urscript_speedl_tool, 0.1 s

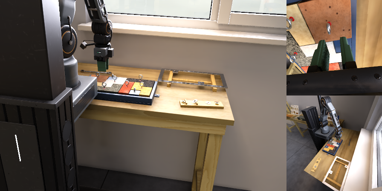R -172 404 1194, 0 100 1, 17 -1 99, 24. Base. Camera 497, 2 41 91, 100 -4 0

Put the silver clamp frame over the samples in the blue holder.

speedl(in_tool([-0.264, 0.058, -0.007, 0.00, 0.00, 0.00]), a=5)
rq_move(141)
set_base([0.000, 0.000, 0.00])
